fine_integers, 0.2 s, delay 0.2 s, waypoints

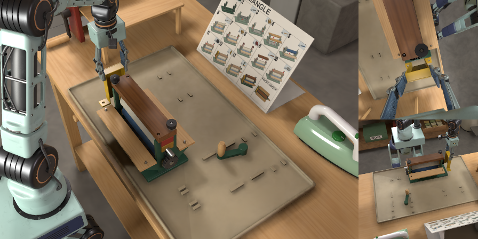R 394 274 189, 0 0 -100, -100 0 0, 67. Base. Camera -9 -695 1112, 37 55 -75, 83 -56 0
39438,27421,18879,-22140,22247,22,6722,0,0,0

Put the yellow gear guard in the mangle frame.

39406,24550,17906,-22140,22247,22,5763,12,-29,-3
